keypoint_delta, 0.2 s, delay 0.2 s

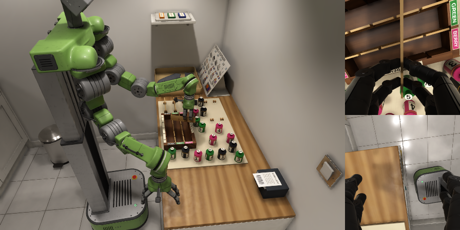R -50 859 493, 0 100 0, -100 0 0, 126, tips 18 -74 147, 18 74 147, -18 74 147, -18 -74 147. L 98 872 1042, 0 100 0, 21 0 98, 0, tips 18 6 146, 18 -8 146, -18 -7 147, -18 7 146. Base. Camera 992, 0 63 77, 100 0 0

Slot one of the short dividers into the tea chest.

R500500500i500500500m500500500 L478512420494500505505500495t500479488i500529482m500532479r500469480 B500500500
